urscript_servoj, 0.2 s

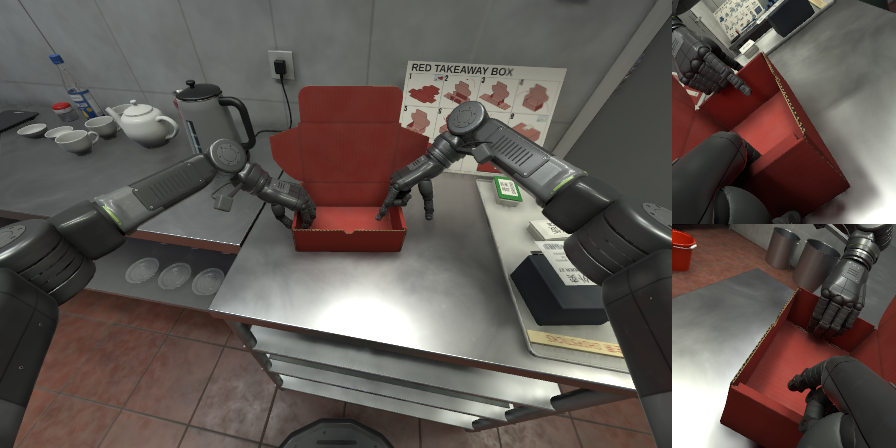R joints 91 28 -76 53 119 -91 -61, 567 -153 863, -25 1 -97, -3 100 2, 71, tips 15 -12 123, 16 104 124, 6 43 74, -10 40 66, -21 39 60. L joints 86 34 -79 72 117 -65 -62, 567 93 821, 0 -14 -99, 0 99 -14, 3, tips 15 -38 122, 18 -56 125, 4 -56 125, -12 -60 120, -28 -58 109. Torso joints 192. Base. Head 0 38. Camera 152 1 1275, 69 1 -73, 1 -100 0
servoj([1.5875, 0.4946, -1.3292, 0.9267, 2.0736, -1.5802, -1.0724]) # right
rq_move(67) # right
set_thumb([0.015, -0.012, 0.123]) # right
set_index([0.016, 0.104, 0.124]) # right
set_middle([0.006, 0.043, 0.074]) # right
set_ring([-0.010, 0.040, 0.066]) # right
set_little([-0.021, 0.039, 0.060]) # right
servoj([1.4964, 0.5941, -1.3853, 1.2596, 2.0484, -1.1308, -1.0830]) # left
rq_move(246) # left
set_thumb([0.015, -0.038, 0.122]) # left
set_index([0.018, -0.056, 0.125]) # left
set_middle([0.004, -0.056, 0.125]) # left
set_ring([-0.012, -0.060, 0.120]) # left
set_little([-0.028, -0.058, 0.109]) # left
set_torso([0.192])
set_base([0.000, 0.000, 0.0000])
set_head([0.0064, 0.6654])

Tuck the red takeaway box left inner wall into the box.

servoj([1.5788, 0.4850, -1.3405, 0.9111, 2.0660, -1.5855, -1.0731]) # right
rq_move(66) # right
set_thumb([0.015, -0.012, 0.124]) # right
set_index([0.016, 0.106, 0.123]) # right
set_middle([0.006, 0.044, 0.079]) # right
servoj([1.4972, 0.5947, -1.3849, 1.2579, 2.0473, -1.1290, -1.0818]) # left
rq_move(255) # left
set_thumb([0.019, -0.066, 0.108]) # left
set_index([0.019, -0.037, 0.116]) # left
set_middle([0.005, -0.045, 0.120]) # left
set_ring([-0.012, -0.058, 0.120]) # left
set_little([-0.027, -0.056, 0.108]) # left
